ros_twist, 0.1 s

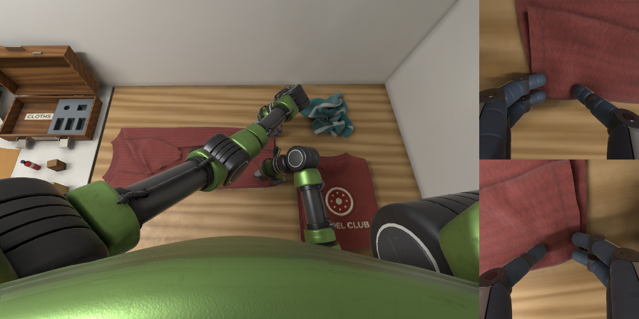R 333 -115 21, 0 0 -100, -9 -100 0, 32, tips 0 -25 145, 12 24 147, -12 23 147. L 543 -115 20, 0 0 -100, 10 100 0, 33, tips 0 26 145, 12 -24 146, -12 -24 146. Base. Head 0 68. Camera 89 -2 827, 38 0 -93, 0 -100 0

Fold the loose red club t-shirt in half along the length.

right_twist: {linear: {x: 0.005, y: 0.024, z: 0.000}, angular: {x: 0.00, y: 0.00, z: 0.00}}
right_gripper: {position: 0.022}
right_thumb: {thumb_x: 0.000, thumb_y: 0.016, thumb_z: 0.000}
right_index: {index_x: 0.000, index_y: -0.017, index_z: 0.001}
right_middle: {middle_x: 0.000, middle_y: -0.016, middle_z: 0.000}
left_twist: {linear: {x: 0.002, y: 0.021, z: -0.005}, angular: {x: 0.00, y: 0.00, z: 0.00}}
left_gripper: {position: 0.026}
left_thumb: {thumb_x: 0.000, thumb_y: -0.014, thumb_z: 0.000}
left_index: {index_x: 0.000, index_y: 0.011, index_z: -0.001}
left_middle: {middle_x: 0.000, middle_y: 0.013, middle_z: -0.001}
cmd_vel: {linear: {x: 0.000, y: 0.000}, angular: {z: 0.00}}
head: {pan: 0.00, tilt: 0.00}
